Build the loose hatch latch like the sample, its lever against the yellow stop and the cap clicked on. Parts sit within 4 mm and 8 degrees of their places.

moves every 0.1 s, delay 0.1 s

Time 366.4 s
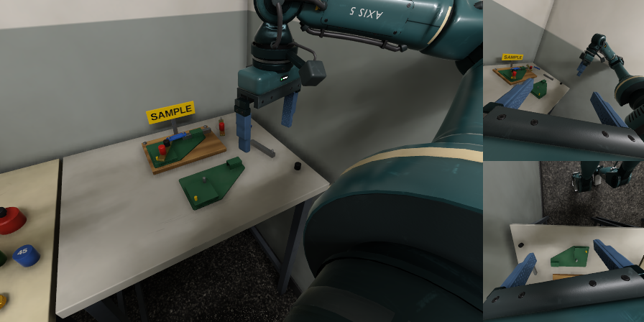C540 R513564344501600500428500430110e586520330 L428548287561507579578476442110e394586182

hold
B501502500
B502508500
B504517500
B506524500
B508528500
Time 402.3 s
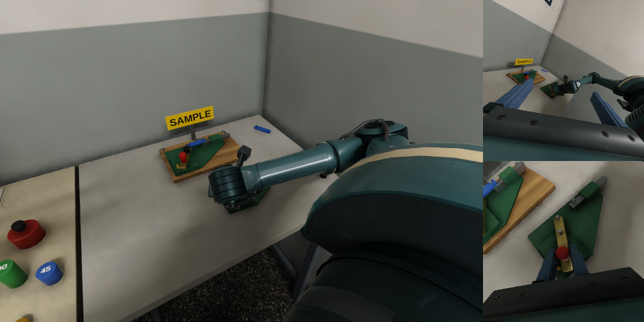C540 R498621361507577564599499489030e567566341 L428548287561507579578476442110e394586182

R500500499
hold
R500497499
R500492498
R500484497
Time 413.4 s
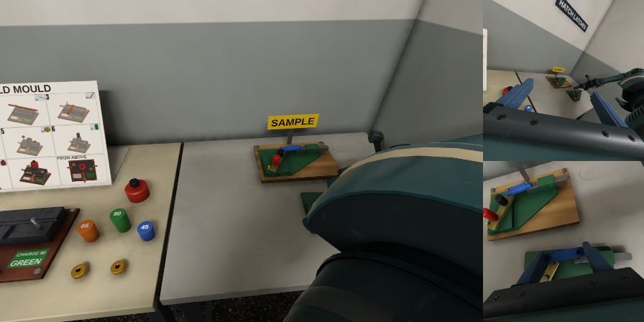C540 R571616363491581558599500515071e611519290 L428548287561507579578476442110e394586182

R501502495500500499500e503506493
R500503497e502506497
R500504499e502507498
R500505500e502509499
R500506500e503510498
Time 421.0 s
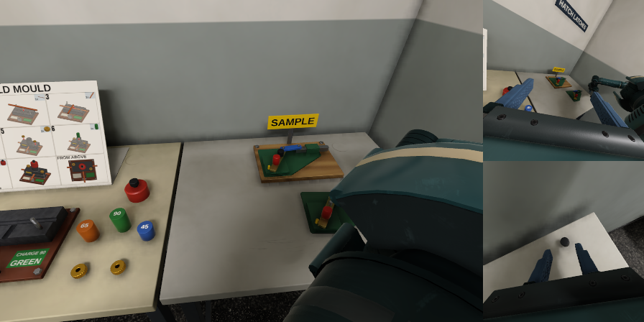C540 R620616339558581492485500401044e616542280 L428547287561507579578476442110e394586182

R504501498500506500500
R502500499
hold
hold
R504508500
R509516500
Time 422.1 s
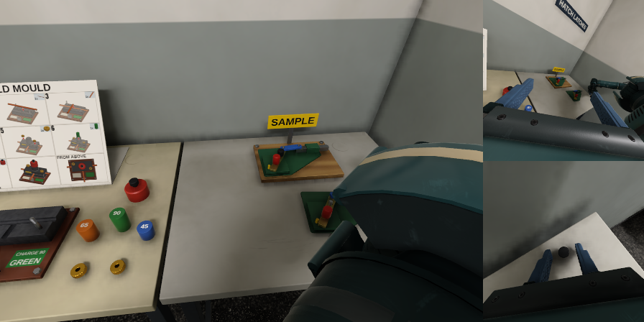C540 R627625338557581487478500402044e616544282 L428547287561507579578476442110e394586182

hold
R500500500
R500500500499500500460
R500500500499500500460
R500500500500500500460
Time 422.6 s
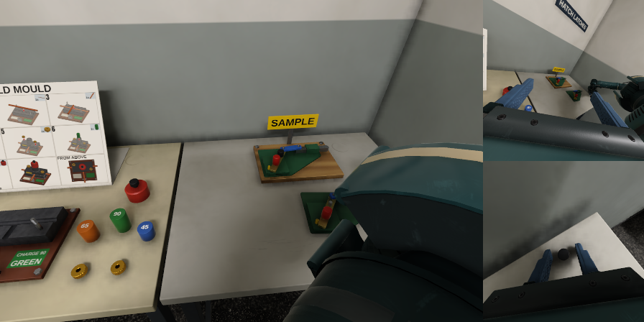C540 R628626338557581487478500402044e616545282 L428548287561507579578476442110e394586182

R500500500500500500465
hold
hold
hold
hold
R498495501
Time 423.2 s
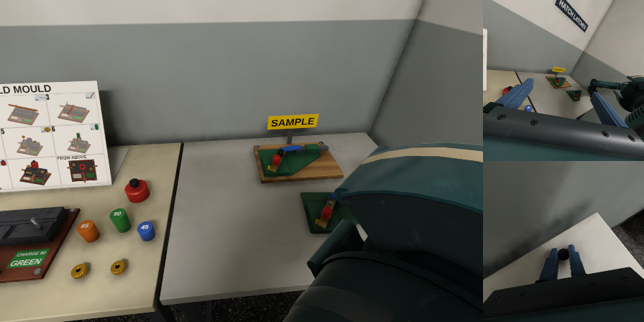C540 R628626338557581487478499402020e616545282 L428548287561507579578476442110e394586182

R494490502500498500500
R487485503500495500500
R479481505500492500500
R472481508500489500500e500496501
R467484509500487500500e500498504
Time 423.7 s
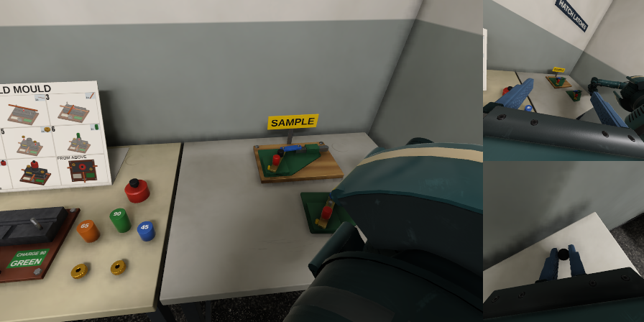C540 R622620339558581491485500401020e616543281 L428548287561507579578476442110e394586182

R463489510500486500500e500499509
R462492510500485499500
R461494511500485500500
R459495511500485500500
R459497511500485500500
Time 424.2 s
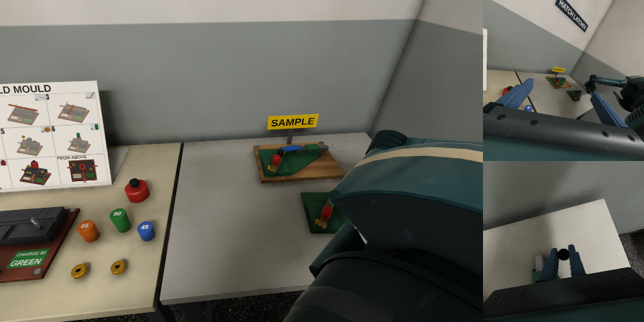C540 R602614345558581507513500401020e615541287 L428548287561507579578476442110e394586182

R459499511500485500500e493503527
R459501511499485500500e490506528
R459502511499485500500
R461504511500486500500
R465505509500488501500
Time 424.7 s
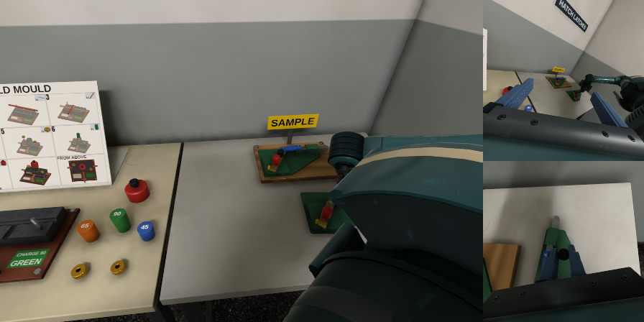C540 R579613351554581523540499409020e610543303 L428547287561507579578476442110e394586182

R475505506500491501500
R484504504500494500500
R493502502500497500500
hold
hold
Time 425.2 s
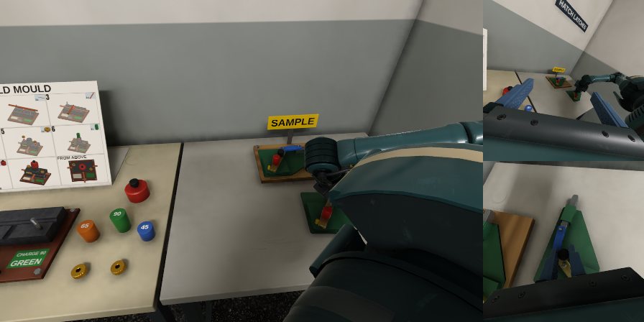C540 R566615354550581531554499416020e605543313 L428548287561507579578476442110e394586182

R500500500
R499500500
R496501499
R492501498
R490502497
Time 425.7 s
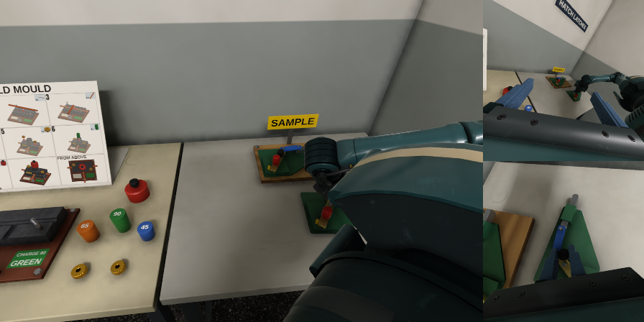C540 R566615354550581531554499416020e605543314 L428548287561507579578476442110e394586182

R490502498
R493503499
R496504499
R499505499
R500505500
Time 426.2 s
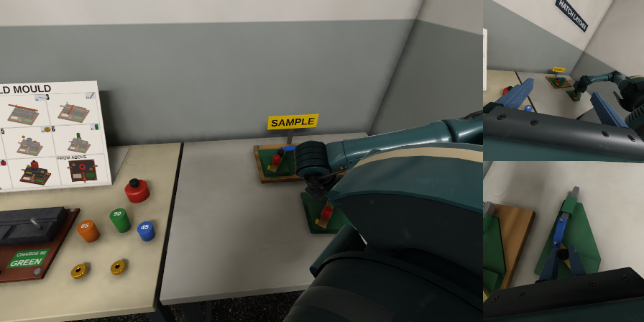C540 R562617353550581531554499416020e601543318 L428548287561507579578476442110e394586182

R500506500
R500507500
R500508500
R500507500
hold
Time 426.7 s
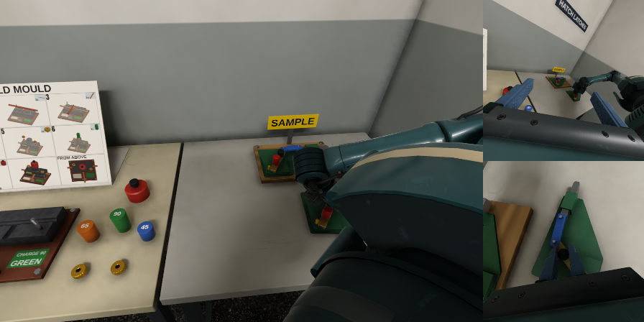C540 R562620353550581531554499416020e600543320 L428548287561507579578476442110e394586182

hold
R500503500499500500500
hold
R500504500
R501506500
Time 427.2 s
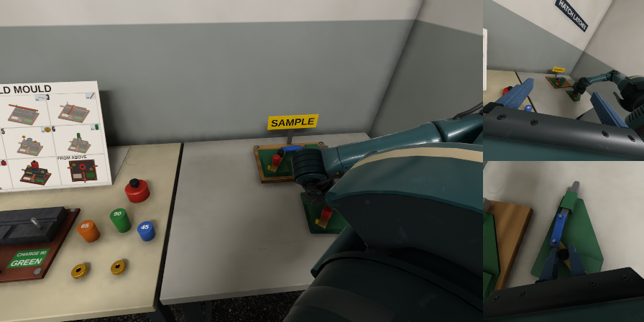C540 R562621353551580531554499416020e600543321 L428548287561507579578476442110e394586182

R501508500
R501511500
R501512500
R501512500
R501511500
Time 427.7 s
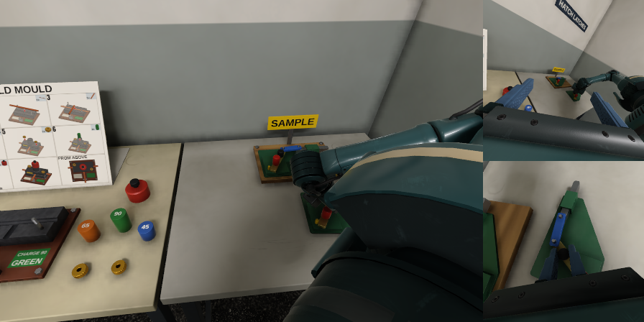C540 R562622353551580532554500416020e599544322 L428548287561507579578476442110e394587182

R501508500
R501505500
hold
hold
R501504500
hold
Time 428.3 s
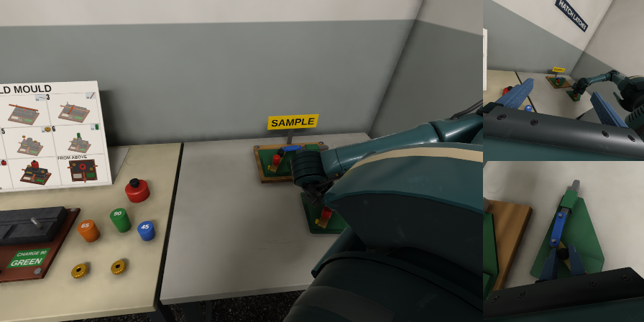C540 R562622353551580532554499416020e599543321 L428548287561507579578476442110e394586182

hold
R501503500
R500502500
R500500499
R500499499
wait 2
R500498499500500500511
hold
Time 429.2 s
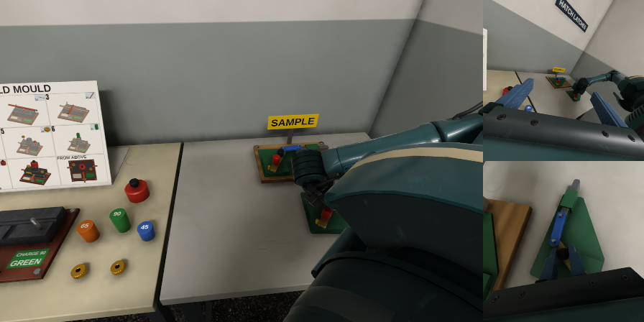C540 R562622353550581531554499416020e600543321 L428547287561507579578476442110e394586182

R500499500
hold
R500498500
R499493499
R499484499500500500529
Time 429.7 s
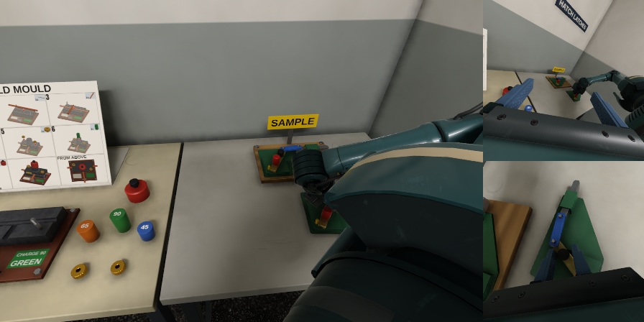C540 R562621353550581531554499416031e600543320 L428548287561507579578476442110e394586182

R499473499e508502488
R499466499e509504487
R499462499
R500466499
R500477500
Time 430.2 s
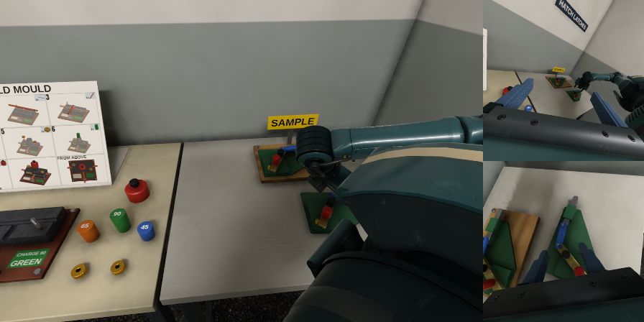C540 R561606352550581531554499416060e604544315 L428548287561507579578476442110e394586182

R500487500
hold
hold
hold
hold
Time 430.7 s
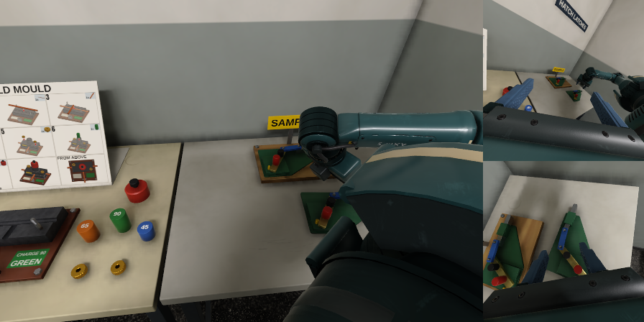C540 R561599352550581531554499416060e605544313 L428548287561507579578476442110e394586182

hold
hold
hold
hold
hold
